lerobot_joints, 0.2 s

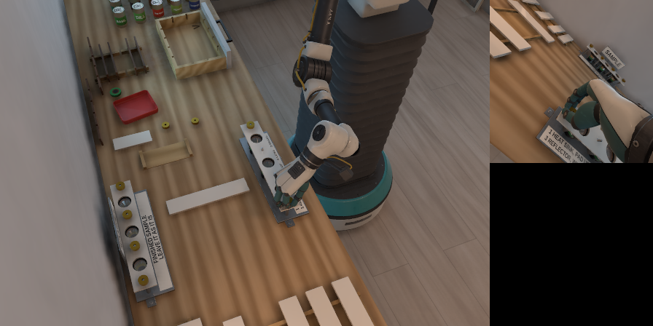R joints 27 23 72 -16 -85 69, 506 -517 88, 2 -4 -100, 21 -98 4, 3, tips 24 41 121, 23 53 123, 7 64 125, -10 43 56, -22 42 51. Torso joints 407. Base. Camera 1089 -862 1158, -56 20 -80, 34 94 0
{"j1.pos": 26.9, "j2.pos": 23.2, "j3.pos": 72.4, "j4.pos": -15.8, "j5.pos": -85.1, "j6.pos": 69.2, "grip.pos": 3, "thumb_x.pos": 23.7, "thumb_y.pos": 40.9, "thumb_z.pos": 121.3, "index_x.pos": 22.7, "index_y.pos": 53.3, "index_z.pos": 123.2, "middle_x.pos": 6.9, "middle_y.pos": 63.9, "middle_z.pos": 124.7, "ring_x.pos": -10.1, "ring_y.pos": 43.4, "ring_z.pos": 55.8, "little_x.pos": -22.0, "little_y.pos": 42.0, "little_z.pos": 51.0, "t1.pos": 407.1, "forward.pos": 0.0, "left.pos": 0.0, "turn_left.pos": 0.0}

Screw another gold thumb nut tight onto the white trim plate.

{"j1.pos": 28.1, "j2.pos": 22.3, "j3.pos": 70.6, "j4.pos": -18.1, "j5.pos": -88.0, "j6.pos": 72.7, "grip.pos": 0, "thumb_x.pos": 18.5, "thumb_y.pos": 55.6, "thumb_z.pos": 115.1, "index_x.pos": 21.7, "index_y.pos": 47.4, "index_z.pos": 120.7, "middle_x.pos": 6.0, "middle_y.pos": 51.0, "middle_z.pos": 119.4, "ring_x.pos": -10.0, "ring_y.pos": 43.0, "ring_z.pos": 55.7, "little_x.pos": -21.5, "little_y.pos": 41.4, "little_z.pos": 51.2, "t1.pos": 407.1, "forward.pos": -0.1, "left.pos": 0.1, "turn_left.pos": 0.0}
